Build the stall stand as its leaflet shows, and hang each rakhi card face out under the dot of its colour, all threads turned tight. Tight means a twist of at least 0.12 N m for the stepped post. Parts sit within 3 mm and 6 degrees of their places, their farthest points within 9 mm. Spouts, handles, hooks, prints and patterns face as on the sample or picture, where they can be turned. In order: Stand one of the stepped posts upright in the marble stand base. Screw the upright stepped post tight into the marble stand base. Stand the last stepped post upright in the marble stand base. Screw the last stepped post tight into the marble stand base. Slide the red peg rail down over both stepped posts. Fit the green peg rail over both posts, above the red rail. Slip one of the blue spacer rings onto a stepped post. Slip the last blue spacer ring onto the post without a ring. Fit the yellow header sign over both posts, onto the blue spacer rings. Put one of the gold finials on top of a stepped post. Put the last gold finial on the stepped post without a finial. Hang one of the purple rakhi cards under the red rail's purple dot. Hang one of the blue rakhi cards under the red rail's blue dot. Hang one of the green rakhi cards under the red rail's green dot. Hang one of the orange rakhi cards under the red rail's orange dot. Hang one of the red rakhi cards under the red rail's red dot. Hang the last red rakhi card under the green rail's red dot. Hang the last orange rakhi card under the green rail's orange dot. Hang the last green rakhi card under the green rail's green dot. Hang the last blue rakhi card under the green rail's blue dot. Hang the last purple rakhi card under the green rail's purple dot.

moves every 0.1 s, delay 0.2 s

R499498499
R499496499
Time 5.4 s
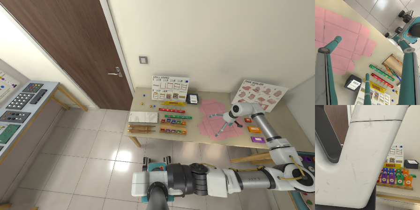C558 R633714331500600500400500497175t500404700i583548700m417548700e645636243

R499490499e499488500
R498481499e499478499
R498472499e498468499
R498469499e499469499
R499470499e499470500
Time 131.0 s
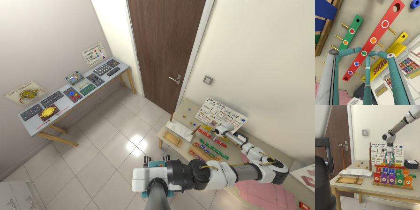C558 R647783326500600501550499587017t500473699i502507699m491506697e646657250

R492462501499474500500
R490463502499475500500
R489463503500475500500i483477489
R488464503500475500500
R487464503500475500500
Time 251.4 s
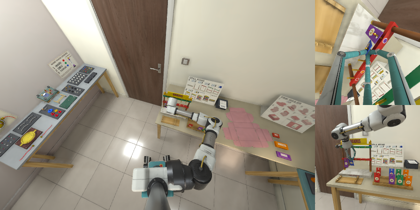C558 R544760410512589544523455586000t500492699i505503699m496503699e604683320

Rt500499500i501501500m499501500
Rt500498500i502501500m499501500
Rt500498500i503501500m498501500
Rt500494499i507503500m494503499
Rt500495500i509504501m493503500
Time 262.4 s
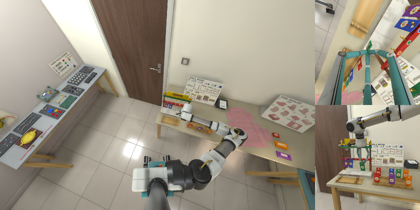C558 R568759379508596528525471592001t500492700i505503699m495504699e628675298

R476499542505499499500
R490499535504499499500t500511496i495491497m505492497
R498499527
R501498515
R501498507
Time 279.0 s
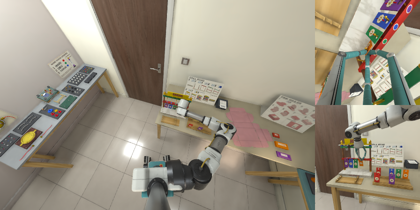C558 R567760404511590542521456587003t500491700i505504700m493504700e620679307

Rt500498500i504501500m497501500
Rt500493499i509504500m494503500
Rt500495500i511504501m495503500
Ri511503501m497502500
Ri511502502
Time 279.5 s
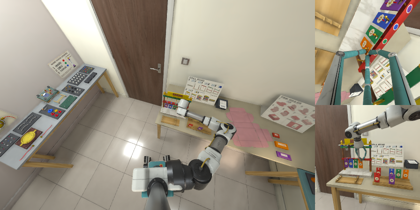C558 R567760404511590542521456587012t500486700i507507698m488506700e620679307

R498497498i511502502
R497492496502500499500
R494489493504501499500i508501502
R491489488505502499500i497499500
R488495485506503499500i494498500
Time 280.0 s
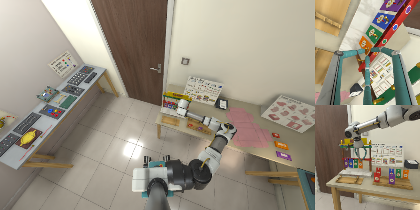C558 R567759403511589543521455587023t500484700i519509700m486508700e620679307

R487503485506503499500
R489510488
R492513492
R496511496
R498507498
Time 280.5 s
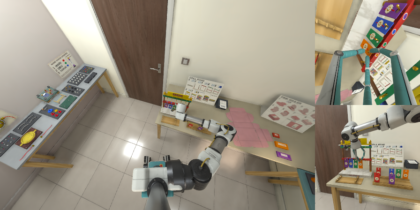C558 R563759399514586549523449583019t500484700i514507700m486508700e621681305

hold
hold
hold
R500498501
R501498503
R501498505
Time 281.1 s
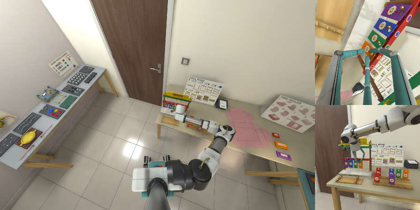C558 R563762398514586549523449583019t500484700i514507700m486508700e621683305

R501498505
R500498505e500496502
R500498504
R500498502
hold
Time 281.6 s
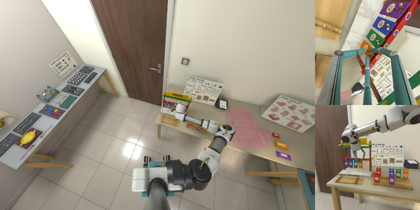C558 R563761401514586549523449583019t500484700i514507700m486508700e620682305

hold
hold
hold
hold
R497499492t500499500i501501500m499501500
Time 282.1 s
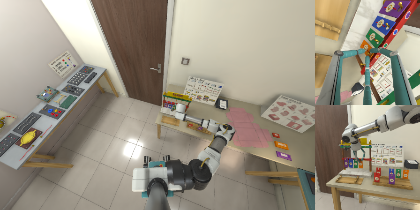C558 R564761401514586549523449583019t500484700i514507700m486508700e620682306

R495499484
R494499472499500501500
R496497463497500501500
R506496456493501502500
R518494453488502503500
R532493454485502504500e528476470
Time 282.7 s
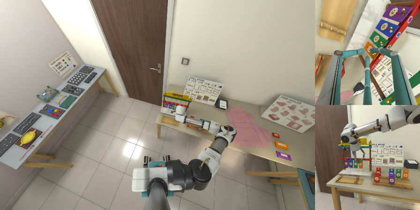C558 R562761394513587548524450583021t500483700i515508700m485508700e623682303

R540493455484502505500
R545494457483502505500
R548496459483502505500
R549498462483502505500
R549502464483502505500
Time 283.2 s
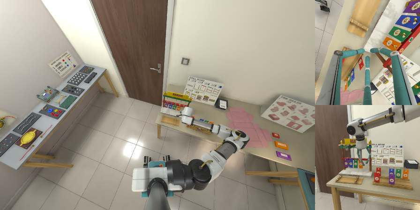C558 R575760375509595531528468590021t500483700i515508700m485509700e633674291

R544506469485502505500
R538511475487502504500
R526514484491501503500
R515514490494501502500
R506510495
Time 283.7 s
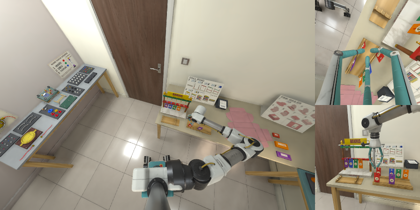C558 R593762360503600509532491594021t500483700i515508700m485509700e640667279

hold
hold
hold
hold
R499506500500499499500
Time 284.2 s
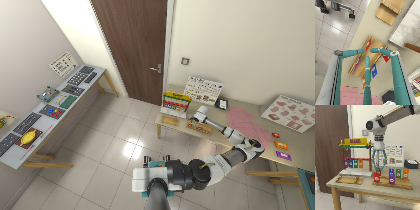C558 R597766357501600504533496594021t500483700i515508700m485509700e640668277

R499513500
R500518500
R500518500
R500512499
R499506499
hold
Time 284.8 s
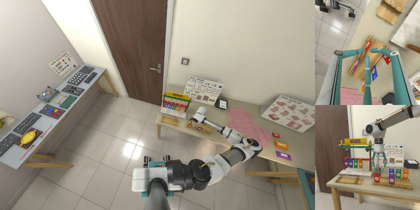C558 R598772357502600503532496595021t500483700i515508700m485509700e639670279

Rt500504500i497498500m503498500
Rt500506500i495497500m505497500
Rt500506500
Rt500506500i495497500m505497500
Rt500506500i495497500m505497500
